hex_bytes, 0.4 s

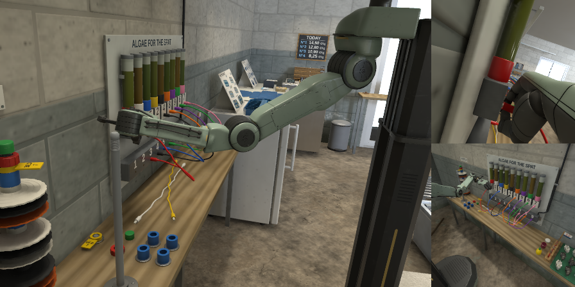R -255 383 1186, -19 80 56, 32 -49 81, 0, tips 19 49 128, 25 60 131, 8 55 74, -13 52 67. Camera 1400, 2 31 95, 100 -5 0

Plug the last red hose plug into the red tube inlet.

7C68018048067F67F7EC57D365E8B67AA9B98BC8007EC8B48017D5880
